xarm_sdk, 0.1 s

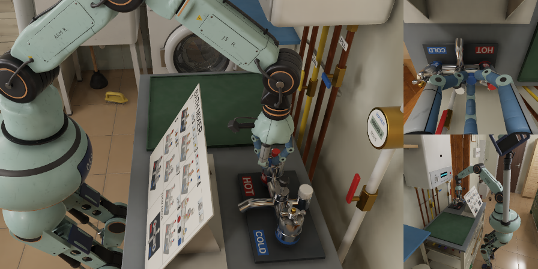R 546 -171 168, -1 0 -100, 49 87 0, 16, tips 0 -14 146, 14 8 146, -15 9 146. Base. Camera 349 -807 827, 4 75 -66, 100 -6 0
arm.set_servo_cartesian([546.0, -171.3, 167.5, -179.9, -0.4, 150.8])
arm.set_gripper_position(96)
arm.move_thumb(0.0, -14.1, 145.7)
arm.move_index(14.2, 8.1, 145.6)
arm.move_middle(-15.3, 8.9, 145.7)
base.move(0.0, 0.0, 0.0)

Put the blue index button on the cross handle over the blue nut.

arm.set_servo_cartesian([559.2, -221.9, 166.3, -179.7, -0.2, 150.8])
arm.set_gripper_position(9)
arm.move_thumb(0.0, -2.6, 139.9)
arm.move_index(-0.8, 0.0, 137.6)
arm.move_middle(0.0, 0.3, 137.2)
base.move(0.0, 0.1, 0.0)
